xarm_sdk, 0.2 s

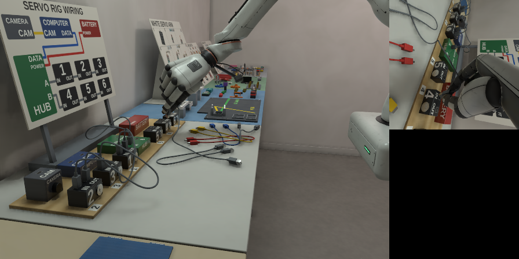R 732 -218 102, 61 -19 -77, 32 95 2, 0, tips 34 60 175, 31 87 179, 8 53 98, -14 52 85, -30 52 79. Base. Camera 396 857 344, 21 -94 -28, -97 -22 1
arm.set_servo_cartesian([731.7, -218.4, 101.6, 178.5, 40.0, 160.5])
arm.set_gripper_position(0)
arm.move_thumb(33.6, 60.3, 174.5)
arm.move_index(30.6, 87.3, 179.3)
arm.move_middle(7.9, 52.5, 97.7)
arm.move_ring(-13.9, 52.2, 85.0)
arm.move_little(-30.0, 52.2, 79.5)
base.move(0.0, 0.0, 0.0)

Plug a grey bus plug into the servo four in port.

arm.set_servo_cartesian([734.4, -217.0, 102.0, 179.0, 37.7, 151.8])
arm.move_thumb(32.9, 74.0, 169.3)
arm.move_index(29.8, 72.0, 174.5)
arm.move_ring(-14.0, 51.5, 85.7)
arm.move_little(-29.1, 52.3, 79.4)
base.move(-0.1, -0.1, 0.0)
